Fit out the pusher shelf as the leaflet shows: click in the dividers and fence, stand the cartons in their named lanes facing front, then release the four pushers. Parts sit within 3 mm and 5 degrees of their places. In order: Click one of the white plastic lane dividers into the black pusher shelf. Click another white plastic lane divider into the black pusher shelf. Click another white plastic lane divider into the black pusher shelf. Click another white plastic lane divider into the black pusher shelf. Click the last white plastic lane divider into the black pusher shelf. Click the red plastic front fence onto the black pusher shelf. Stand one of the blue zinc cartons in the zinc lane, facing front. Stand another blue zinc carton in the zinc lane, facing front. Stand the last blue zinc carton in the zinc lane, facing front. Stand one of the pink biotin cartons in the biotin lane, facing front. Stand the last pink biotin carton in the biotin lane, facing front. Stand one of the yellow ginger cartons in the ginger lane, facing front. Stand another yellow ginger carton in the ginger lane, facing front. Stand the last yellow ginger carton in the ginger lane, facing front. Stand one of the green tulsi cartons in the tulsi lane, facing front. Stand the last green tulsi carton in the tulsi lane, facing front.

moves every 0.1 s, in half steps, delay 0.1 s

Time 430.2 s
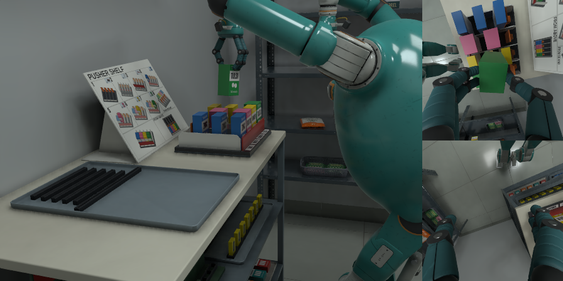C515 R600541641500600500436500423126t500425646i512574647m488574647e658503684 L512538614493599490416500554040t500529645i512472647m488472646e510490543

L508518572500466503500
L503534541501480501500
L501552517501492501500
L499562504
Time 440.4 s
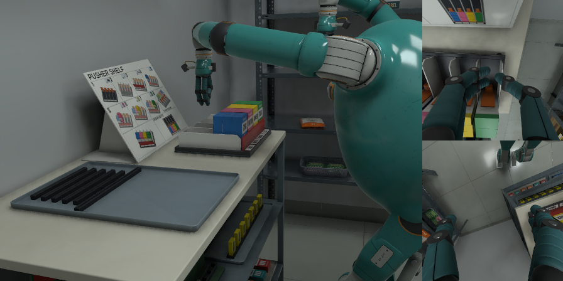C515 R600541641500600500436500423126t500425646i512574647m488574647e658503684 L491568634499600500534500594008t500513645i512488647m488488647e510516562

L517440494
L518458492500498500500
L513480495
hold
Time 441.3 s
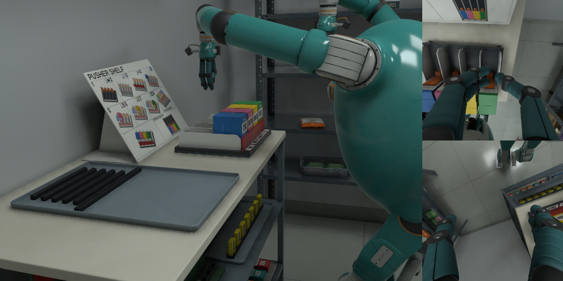C515 R600541641500600500436500423126t500425646i512574647m488574647e658503684 L495555632499600500533500594009t500513645i512487647m488487647e510508560

L563454460t500517500
L571454451t500511500i500488500
L573460450
L576462450
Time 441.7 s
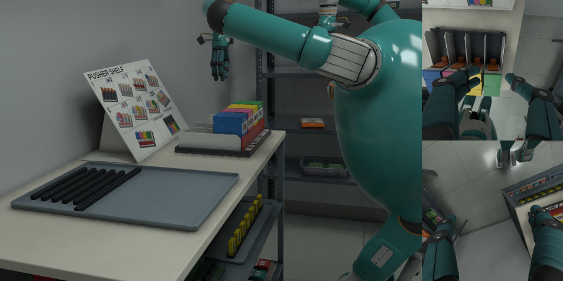C515 R600541641500600500436500423126t500425646i512574647m488574647e658503684 L508546624499600501533500594046t500532646i512469647m488469647e508501551

L576464450
L574466451
L570470456
L552478466
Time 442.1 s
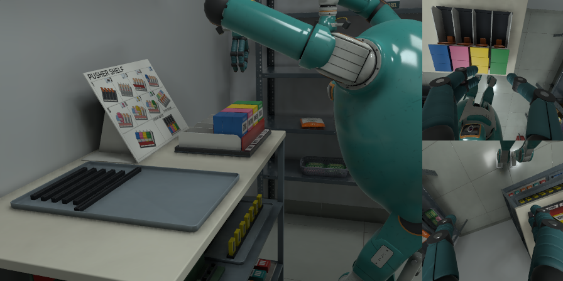C515 R600541641500600500436500423126t500425646i512574647m488574647e658503684 L522539615498600501533500594050t500534646i512467647m488467647e507495543

L530486479
L514494491
L506498497
hold
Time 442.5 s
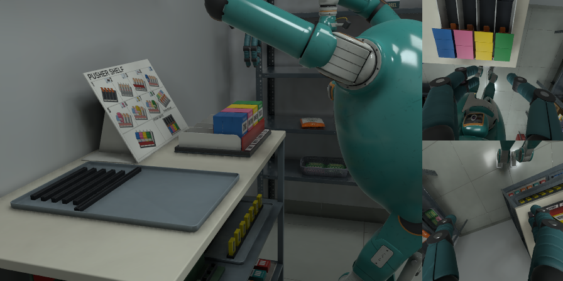C515 R600541641500600500436500423126t500425646i512574647m488574647e658503684 L532535608499600501533500594050t500534646i512467647m488467647e508492540

hold
hold
hold
hold
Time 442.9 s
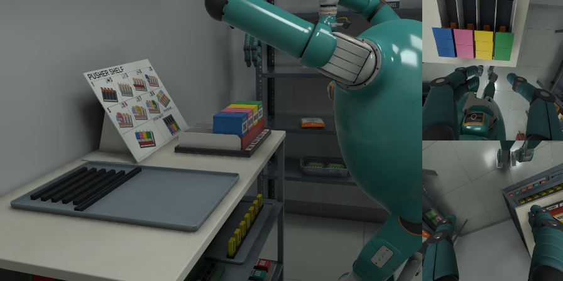C515 R600541641500600500436500423126t500425646i512574647m488574647e658503684 L532535608499600501533500594050t500534646i512467647m488467647e508492540

hold
hold
hold
hold
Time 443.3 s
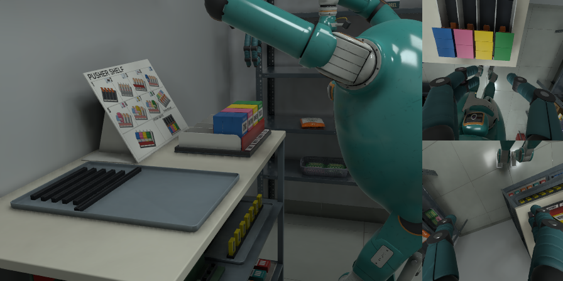C515 R600541641500600500436500423126t500425646i512574647m488574647e658503684 L532535608499600501533500594050t500534646i512467647m488467647e508492540

done
